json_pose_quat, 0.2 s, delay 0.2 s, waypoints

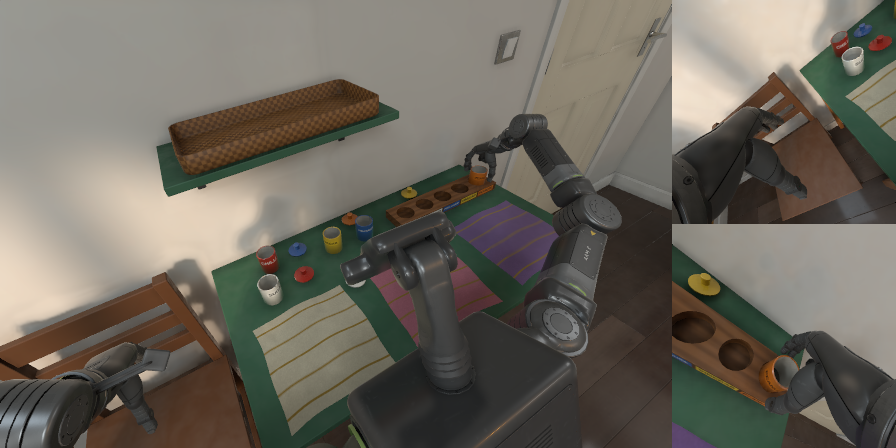R 621 -622 817, 0 0 -100, 100 0 0, 74, tips 15 2 124, 24 91 125, 6 92 125, -10 40 66, -21 39 60. L 384 411 924, 0 0 -100, -100 0 0, 96, tips 15 12 123, 21 -106 124, 4 -106 125, -13 -107 122, -28 -104 102. Base. Camera 46 190 1416, 69 -30 -66, -48 -87 -10
{"right": {"position": [0.621, -0.622, 0.817], "rotation": [0.000, -0.706, -0.708, 0.001], "gripper": 0.074, "thumb": [0.015, 0.002, 0.124], "index": [0.024, 0.091, 0.125], "middle": [0.006, 0.092, 0.125], "ring": [-0.010, 0.040, 0.066], "little": [-0.021, 0.039, 0.060]}, "left": {"position": [0.384, 0.411, 0.924], "rotation": [0.000, 0.707, -0.707, 0.000], "gripper": 0.096, "thumb": [0.015, 0.012, 0.123], "index": [0.021, -0.106, 0.124], "middle": [0.004, -0.106, 0.125], "ring": [-0.013, -0.107, 0.122], "little": [-0.028, -0.104, 0.102]}, "base": [0.000, 0.000, 0.000]}

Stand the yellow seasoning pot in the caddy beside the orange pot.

{"right": {"position": [0.618, -0.599, 0.867], "gripper": 0.078, "thumb": [0.015, 0.000, 0.124], "index": [0.024, 0.092, 0.125], "middle": [0.006, 0.093, 0.125]}, "left": {"position": [0.384, 0.411, 0.923], "rotation": [0.001, 0.708, -0.706, -0.001]}}
